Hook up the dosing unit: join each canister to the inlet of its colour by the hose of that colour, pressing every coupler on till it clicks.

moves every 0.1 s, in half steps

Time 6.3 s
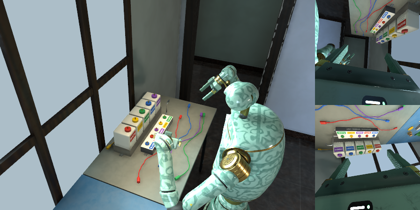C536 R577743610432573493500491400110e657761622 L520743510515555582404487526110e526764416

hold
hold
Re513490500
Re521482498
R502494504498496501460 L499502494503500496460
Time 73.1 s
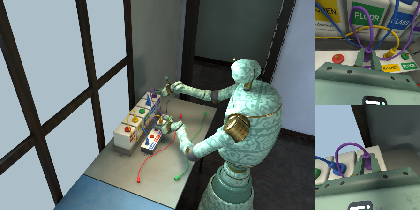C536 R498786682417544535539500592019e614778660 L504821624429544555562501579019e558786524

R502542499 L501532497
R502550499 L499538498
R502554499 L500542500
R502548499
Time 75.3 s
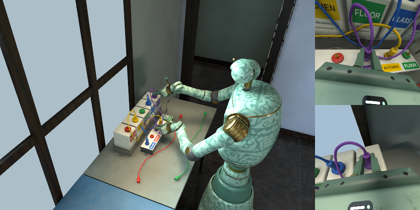C536 R499787682418546535539500592019e614779660 L504823624430546555562501579019e558786524

R502498499500500500520 L500496500501500502520
hold
hold
hold
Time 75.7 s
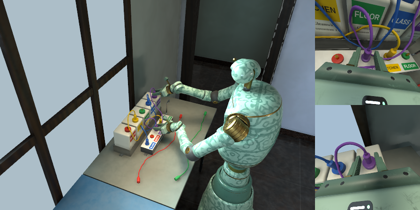C536 R499787682418546535539500592039e614779660 L504822624429545555562501579039e558786524

L503500496
R504496498 L506496494
R509490495 L511490492
R519484490 L523478483
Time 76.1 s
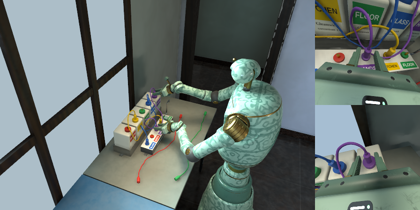C536 R500786682418546535539500592039e615779660 L506820623429545555562501579039e558786523

R531476486 L533462473499502498500
R544462481502496495500 L543442466499504498500
R551448477502490487500 L550426462496506497500e495504453
R555436476501482477500 L553414459493514495500e484492452
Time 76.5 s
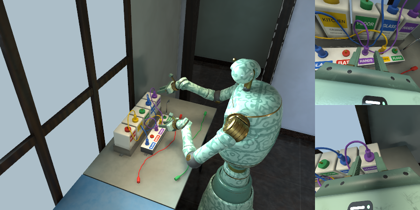C536 R510777677420551531535497594039e620780663 L516807615433548557565501576039e558788513

R558426476502474470500 L554408456489522492500e473482453
R565426477504470464500 L552406452485528490500e463472456
R574434477505468461500 L548408450483532489500e456462460
R585448480505466461500 L544412443481536490500e449450459
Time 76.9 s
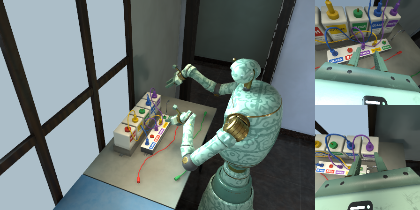C536 R525762673430569517511488599039e619770672 L526787604450559564580503560039e551783503

R594464482505466463500 L539416432477538490500
R603486484506466465500 L531426418473538492500
R606506487507464467500 L518438407471536493500
R605530490508464469500 L502458397470534495500
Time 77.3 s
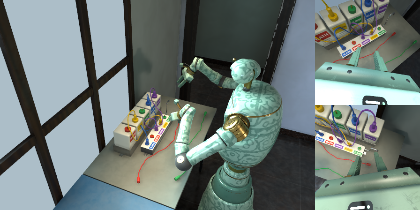C536 R547761670446584506482482597039e629760683 L531772586470573562593508536039e540768491

R600548492510464468500 L488478391467530497500
R592562494513464468500 L472500388465526498500
R584572496515466469500e563504508 L458518391463522499500
R576580498518466470500e554516499 L448536396459518499500
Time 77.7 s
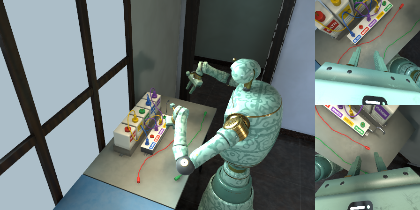C536 R566775669464593504454479586039e644758687 L525774563481587545598514515039e539754472

R568588500519466472500e546522494 L440550403455512501500
R556596502522466473500e538530487 L433562411454508502500
R544598502523466474500e523536479 L429568417454504502500
R528600501524468474500e506546472 L428574423451500501500
